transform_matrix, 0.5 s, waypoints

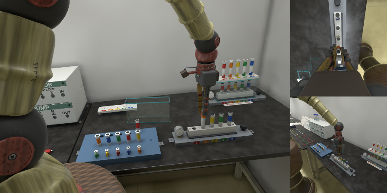R 309 -579 940, 1 -1 -100, -96 28 -1, 14. Base. Camera -278 -142 1352, 86 -28 -43, -35 -93 -9
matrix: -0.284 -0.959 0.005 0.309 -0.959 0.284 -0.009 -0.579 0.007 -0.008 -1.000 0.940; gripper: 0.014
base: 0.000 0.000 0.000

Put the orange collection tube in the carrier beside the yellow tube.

matrix: -0.284 -0.959 0.006 0.309 -0.959 0.284 -0.009 -0.578 0.007 -0.008 -1.000 0.933; gripper: 0.007
